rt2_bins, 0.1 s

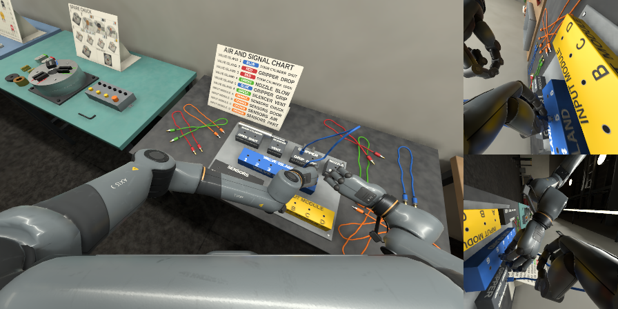R 384 -332 180, 84 3 -54, 21 90 38, 0, tips 17 39 106, 24 50 109, 6 44 68, -13 41 61. L 435 -257 83, 64 -2 -76, -1 100 -4, 6, tips 15 -33 124, 24 -55 123, 6 -58 124, -15 -77 121. Base. Head 0 57. Camera 119 0 714, 54 0 -84, 0 -100 0

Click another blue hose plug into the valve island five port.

0 128 128 128 128 128 128 255 128 128 128 128 128 128 128 128 128 128 128 128 128 129 127 121 126 125 255 128 128 128 128 128 128 128 128 128 128 128 128 128 128 128 128 128
